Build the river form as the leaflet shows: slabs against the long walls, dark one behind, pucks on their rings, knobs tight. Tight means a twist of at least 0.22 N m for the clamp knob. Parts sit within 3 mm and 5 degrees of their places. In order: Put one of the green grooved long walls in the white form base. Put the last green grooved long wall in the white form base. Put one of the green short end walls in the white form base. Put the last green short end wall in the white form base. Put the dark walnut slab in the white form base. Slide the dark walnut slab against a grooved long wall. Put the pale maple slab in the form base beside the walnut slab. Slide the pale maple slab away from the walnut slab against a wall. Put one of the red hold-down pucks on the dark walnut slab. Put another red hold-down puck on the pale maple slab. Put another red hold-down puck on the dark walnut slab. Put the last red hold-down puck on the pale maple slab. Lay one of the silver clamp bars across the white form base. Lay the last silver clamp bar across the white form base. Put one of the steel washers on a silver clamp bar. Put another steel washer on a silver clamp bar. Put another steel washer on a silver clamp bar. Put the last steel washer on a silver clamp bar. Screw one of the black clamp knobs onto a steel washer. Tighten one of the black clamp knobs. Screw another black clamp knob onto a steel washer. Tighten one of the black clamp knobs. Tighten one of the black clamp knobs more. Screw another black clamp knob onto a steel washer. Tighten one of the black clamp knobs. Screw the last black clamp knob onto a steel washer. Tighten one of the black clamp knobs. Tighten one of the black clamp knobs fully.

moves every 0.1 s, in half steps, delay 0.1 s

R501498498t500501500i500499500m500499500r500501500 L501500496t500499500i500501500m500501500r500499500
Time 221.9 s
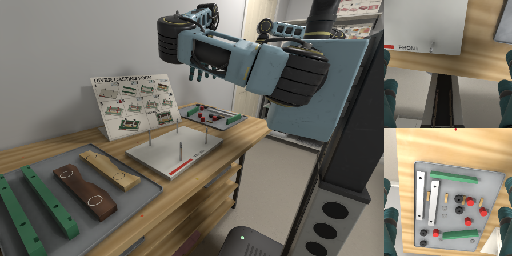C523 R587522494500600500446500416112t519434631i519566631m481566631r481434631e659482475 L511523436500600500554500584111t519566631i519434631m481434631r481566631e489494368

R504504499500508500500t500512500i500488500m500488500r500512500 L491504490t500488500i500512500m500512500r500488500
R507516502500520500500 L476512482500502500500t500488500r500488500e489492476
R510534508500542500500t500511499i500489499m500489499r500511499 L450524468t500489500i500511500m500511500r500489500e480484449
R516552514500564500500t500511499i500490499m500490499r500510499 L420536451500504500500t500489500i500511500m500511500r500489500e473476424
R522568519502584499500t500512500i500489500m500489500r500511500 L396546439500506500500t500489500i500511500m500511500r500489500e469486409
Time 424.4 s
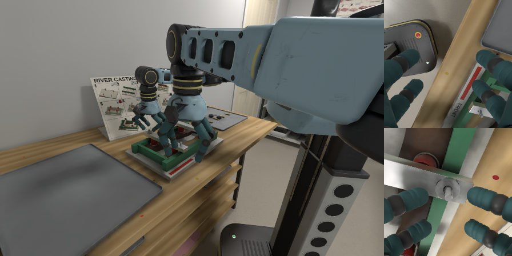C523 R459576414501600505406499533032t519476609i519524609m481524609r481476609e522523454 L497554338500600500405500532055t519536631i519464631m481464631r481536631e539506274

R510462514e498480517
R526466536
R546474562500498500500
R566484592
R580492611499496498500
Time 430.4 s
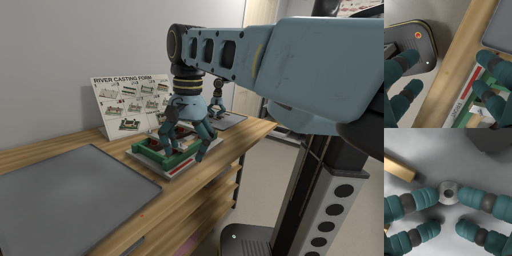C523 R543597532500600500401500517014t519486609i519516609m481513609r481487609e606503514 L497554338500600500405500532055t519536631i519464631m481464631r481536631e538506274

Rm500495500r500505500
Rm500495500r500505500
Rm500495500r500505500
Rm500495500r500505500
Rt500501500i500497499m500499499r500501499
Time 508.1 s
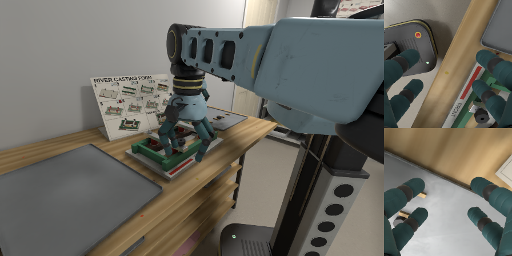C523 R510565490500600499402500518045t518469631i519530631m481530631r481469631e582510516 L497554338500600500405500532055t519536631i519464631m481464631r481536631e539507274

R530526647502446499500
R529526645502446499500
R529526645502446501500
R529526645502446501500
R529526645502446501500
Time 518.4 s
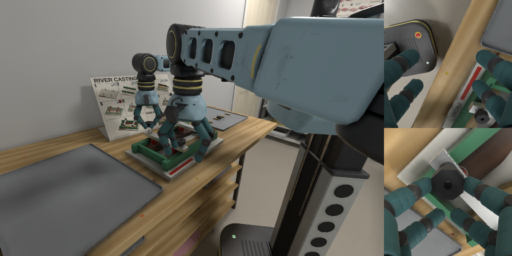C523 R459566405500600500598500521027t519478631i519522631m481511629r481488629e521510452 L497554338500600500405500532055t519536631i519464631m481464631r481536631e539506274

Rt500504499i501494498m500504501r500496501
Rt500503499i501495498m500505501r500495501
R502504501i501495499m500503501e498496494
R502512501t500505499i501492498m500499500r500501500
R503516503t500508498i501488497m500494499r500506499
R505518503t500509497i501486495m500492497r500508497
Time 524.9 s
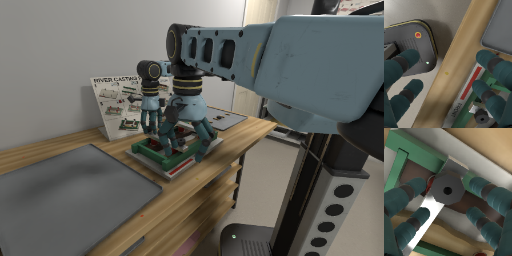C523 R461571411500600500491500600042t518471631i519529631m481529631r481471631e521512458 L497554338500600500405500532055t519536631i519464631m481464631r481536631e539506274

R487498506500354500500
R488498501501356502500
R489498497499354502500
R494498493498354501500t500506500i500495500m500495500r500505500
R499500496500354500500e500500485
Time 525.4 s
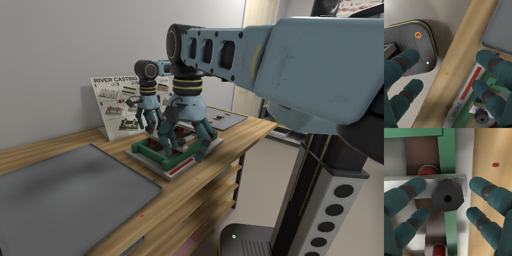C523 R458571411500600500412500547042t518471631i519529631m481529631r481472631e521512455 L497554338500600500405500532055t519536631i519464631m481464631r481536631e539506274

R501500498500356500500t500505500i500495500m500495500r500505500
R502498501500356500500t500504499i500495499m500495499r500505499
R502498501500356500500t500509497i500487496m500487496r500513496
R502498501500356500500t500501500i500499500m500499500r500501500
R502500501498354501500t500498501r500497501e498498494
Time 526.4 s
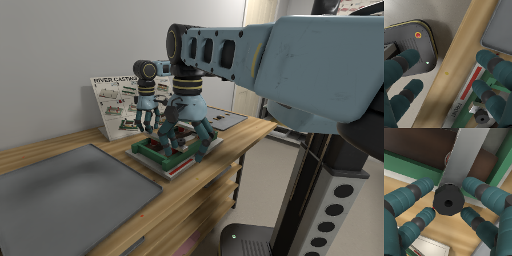C523 R458571410500600500483500402028t518478631i519522631m481522631r481478631e521512454 L497554338500600500405500532055t519536631i519464631m481464631r481536631e539506274

R504498501501356502500
R503498503500356500500
R502500501500354500500
R502500501500354500500e500500494
R502500501500354500500t500505500i500495500m500495500r500505500
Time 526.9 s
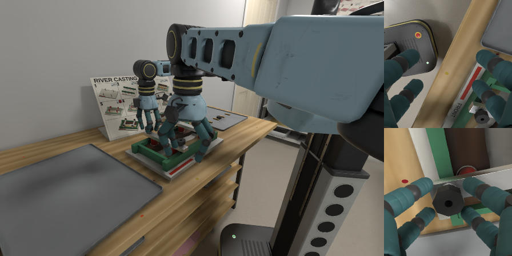C523 R458571410500600500579500439029t518478631i519522631m481522631r481477631e521513454 L497554338500600500405500532055t519536631i519464631m481464631r481536631e539506274

R504498501501356502500
R504498501498362501500t500505500m500495500r500505500
R505498503498400501500t500505500i500495500m500495500r500505500
R503498503500442500500t500505500m500495500r500505500
Rt500501500i500499500m500499500r500502500
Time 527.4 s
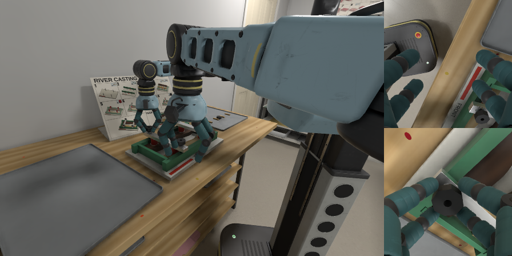C523 R458571410500600500597500522016t518485631i519516631m481516631r481484631e521513454 L497554338500600500405500532055t519536631i519464631m481464631r481536631e539506274

R502500501500500500500t500506498i500491497m500490497r500510497
R502500501500544500500t500510495i500485493m500484493r500516493e501492496
R502500501500588500500t500508497i500489496m500488495r500512495
R503498503500622500500t500505498i500493497m500490496r500509496
R503498503500638500500t500506498i500491497m500489495r500510496
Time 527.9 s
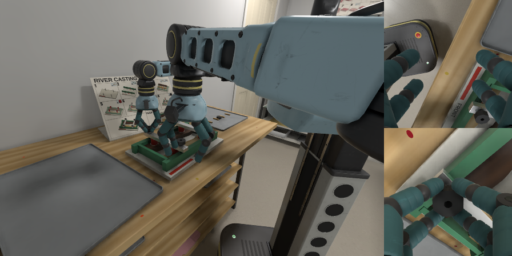C523 R458571410500600500600500502007t519488630i519512629m481512630r481488630e521512454 L497554338500600500405500532055t519536631i519464631m481464631r481536631e539506274

R503498503500644500500t500507497i500490496m500487494r500511495
R503498503500646500500t500508497i500488495m500486494r500513494
R502498501500646500500e501498498
R502498501500646500500i500489495r500512495
R502498501500646500500t500507497m500487494
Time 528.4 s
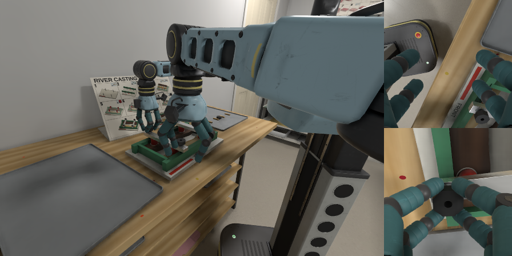C523 R458571410500600500557500418007t519489630i519511630m481512630r481488630e521512454 L497554338500600500405500532055t519536631i519464631m481464631r481536631e539506274

R502498501500648500500r500511495
R503498503500648500500e499496496
R503498503500646500500
R503498503500646500500
R503498503500646500500
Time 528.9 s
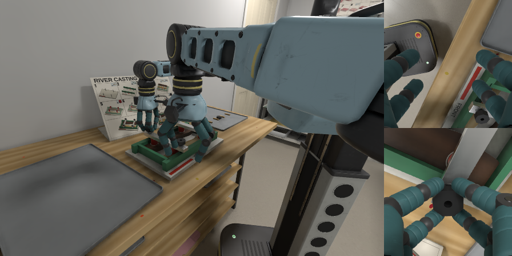C523 R458571410500600500462500408007t519489630i519511630m481512630r481488630e521512454 L497554338500600500405500532055t519536631i519464631m481464631r481536631e539506274

R503498503500646500500
R503498503500646500500e501500498
R503498503500646500500
R503498503500648500500
R503498503500648500500
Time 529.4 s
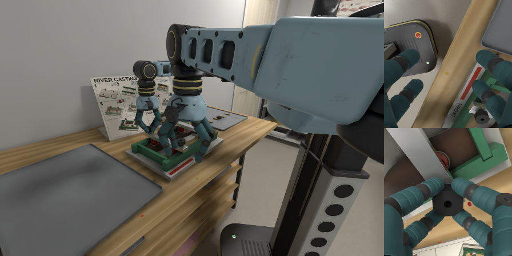C523 R458571410500600500402500482007t519489630i519511629m481512630r481488630e521512454 L497554338500600500405500532055t519536631i519464631m481464631r481536631e539506274

R503498503500646500500e501500496
R503498503500646500500
R503498503500646500500r500513494
R503498503500646500500e501498498
R503498503500646500500t499508497m500487494
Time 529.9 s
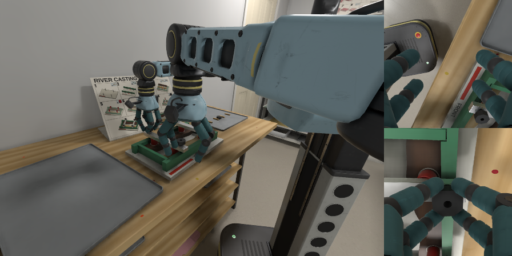C523 R458572410501600500432500573007t519488630i519511629m481512630r481488630e521513454 L497554338500600500405500532055t519536631i519464631m481464631r481536631e539506274

R503498503500646500500
R503498503500640500500t500506498i500492497m500490496r500510496
R505498503501602502500t500502499i500497499m500496499r500503499
R505498503501560502500t500499500i500501500m500501500r500499500
R502498501500524500500t500497500i500503500m500503500r500497500
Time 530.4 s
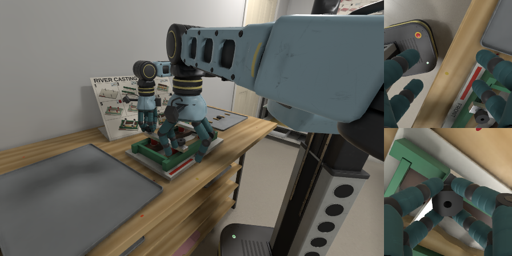C523 R458572410500600500514500599008t519487630i519511630m481512630r481487630e521513455 L497554338500600500405500532055t519536631i519464631m481464631r481536631e539506274

R502498501t500496500i500505500m500505500r500496500
Rt500492500i500510501m500509500r500492500
Rr500491500
Rr500494500
Rt500498501m500502501r500498501
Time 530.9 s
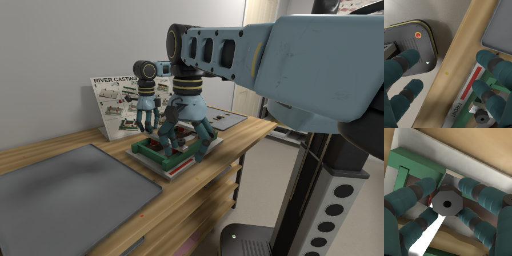C523 R458571410500600500520500598026t519479630i519521630m481521630r481478631e521513454 L497554338500600500405500532055t519536631i519464631m481464631r481536631e539506274

hold
hold
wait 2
R503498503500456500500e498494494
R502498501501412502500
R502498501501374502500
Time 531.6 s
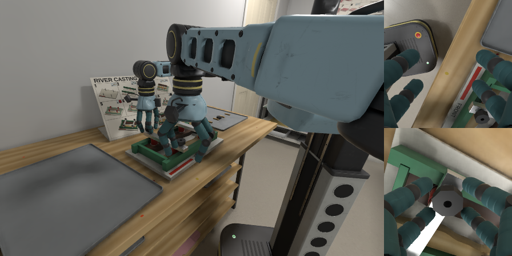C523 R458571410500600500503500600029t519477631i519522630m481522631r481478631e521512454 L497554338500600500405500532055t519536631i519464631m481464631r481536631e539506274

R504498501501360502500
R505498503500356500500e499500496
R503498503500356500500
R503498503500356500500
R502498501500356500500
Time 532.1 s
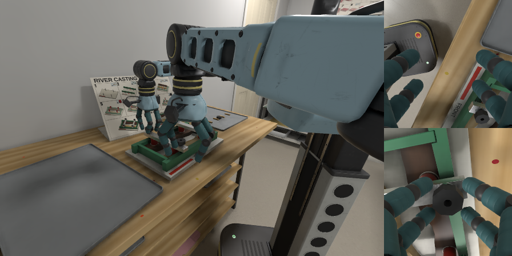C523 R458571410500600500419500559029t519477631i519522630m481522631r481478631e521512454 L497554338500600500405500532055t519536631i519464631m481464631r481536631e539506274

R502500501500354500500e501498496
R502498501500354500500
R502498501500354500500
R504498501500354500500
R505500503500354500500
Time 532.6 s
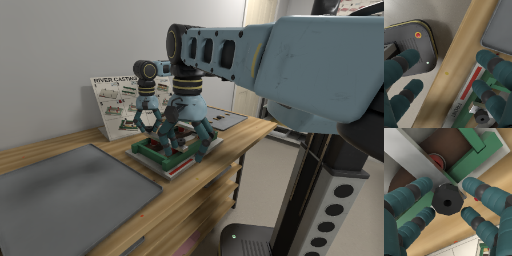C523 R458571410500600500407500464029t519477631i519522630m481522631r481478631e521512454 L497554338500600500405500532055t519536631i519464631m481464631r481536631e539506274

R503500503500356500500e499496496
R503498503500356500500
R502498501500356500500
R504498501500354500500
R502498501500354500500
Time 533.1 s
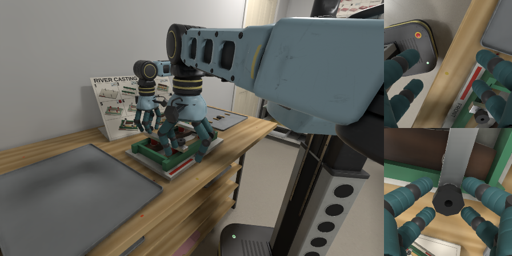C523 R458571410500600500479500402029t519477631i519522630m481522631r481478631e521512454 L497554338500600500405500532055t519536631i519464631m481464631r481536631e539506274

R502500501500354500500e500500494
R502500501500356500500
R502500501500356500500
R504498501500354500500t500506500i500495501m500494500r500506500
R505498503500354500500i500491501e499496496
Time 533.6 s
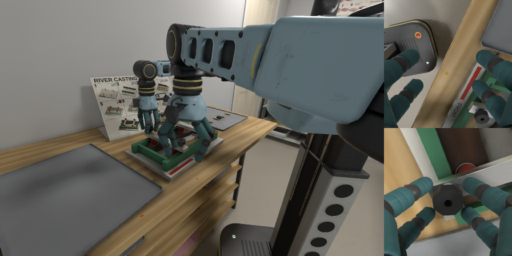C523 R458571410500600500563500422028t519478631i519522631m481522631r481478631e521512454 L497554338500600500405500532055t519536631i519464631m481464631r481536631e539506274

R503498503501362502500t500506500i500496501m500494500r500506500
R503498503501400502500t500505500i500495500m500494500r500506500
R502498501500442500500t500507497i500490496m500489496r500511496
R502498501500476500500t500502499i500498499m500498499r500502499
R502498501500500500500t500504499i500494498m500494498r500507498
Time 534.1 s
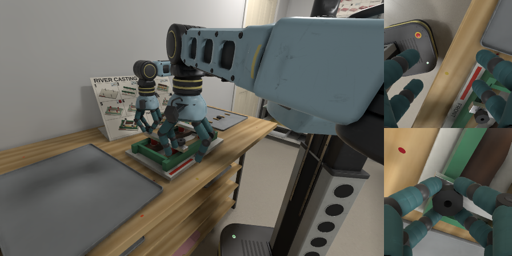C523 R458571410500600500599500484009t519487630i519512630m481513631r481487631e521512454 L497554338500600500405500532055t519536631i519464631m481464631r481536631e539506274

R502498501500542500500t500506498i500491496m500490496r500510496
R502498501500588500500t500507497i500488495m500488495r500512495
R502498501500622500500t500506498i500491497m500489496r500510496
R504498501500640500500t499505498m500490496r500509496e501502498
R505498503500644500500i500491496m500489495
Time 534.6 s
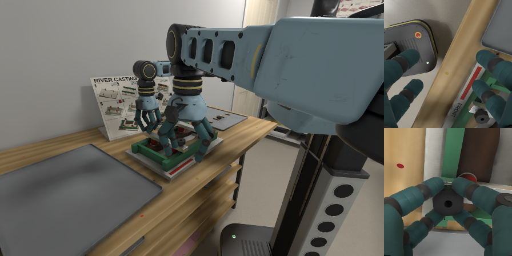C523 R458571410500600500577500436007t519488630i519512630m481512630r481488630e521513454 L497554338500600500405500532055t519536631i519464631m481464631r481536631e539506274

R502498501500646500500i500490496r500510496
R502498501500646500500t500506498i500491496e501494498
R502498501500646500500m500490496
R503498503500646500500
R503498503500646500500
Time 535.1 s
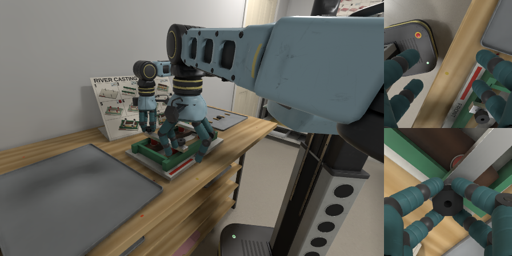C523 R458572410500600500488500401007t519488630i519511630m481512630r481488630e521512454 L497554338500600500405500532055t519536631i519464631m481464631r481536631e539506274

R503498503500646500500
R503498503500646500500t500505498i500492497r500509496
R503498503500646500500e501500498
R503498503500648500500i500493497m500491497r500508497
R503498503500648500500
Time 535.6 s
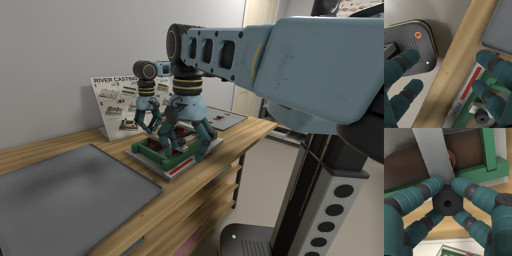C523 R458572410500600500410501456007t519488630i519511630m481512630r481488630e521512454 L497554338500600500405500532055t519536631i519464631m481464631r481536631e539506274

R503498503500646500500e501500498
R502498501501646502500
R502498501501646502500
R505498503500646500500e499500498
R505498503500646500500
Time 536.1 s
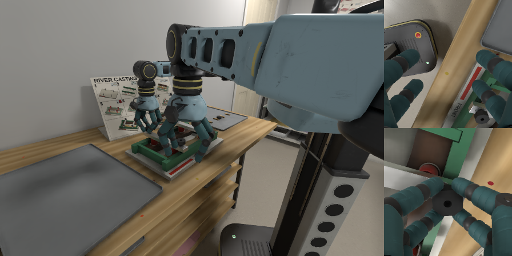C523 R458572410500600500415500552007t519488630i519511630m481512631r481488630e521513454 L497554338500600500405500532055t519536631i519464631m481464631r481536631e539506274

R503498503500646500500
R503498503500646500500t499504499i500494498m500492497r500507497e499496496
R505498503500646500500
R504498501500646500500
R504498501500646500500m500493497
